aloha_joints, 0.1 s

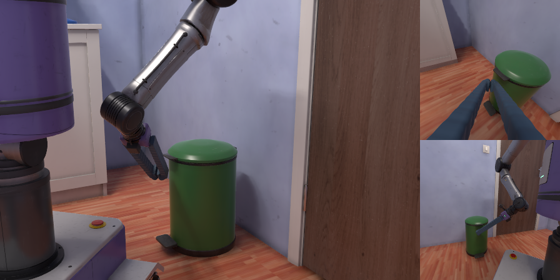R joints 43 104 123 145 86 -33, 533 -147 304, 76 7 -64, 9 -100 0, 0. Torso joints 63. Camera -805 -672 777, 94 24 -24, 25 -97 0
[0.745, 1.819, 2.139, 2.537, 1.504, -0.571, 0.00, 0.063]

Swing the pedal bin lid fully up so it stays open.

[0.746, 1.789, 2.165, 2.535, 1.500, -0.570, 0.00, 0.063]
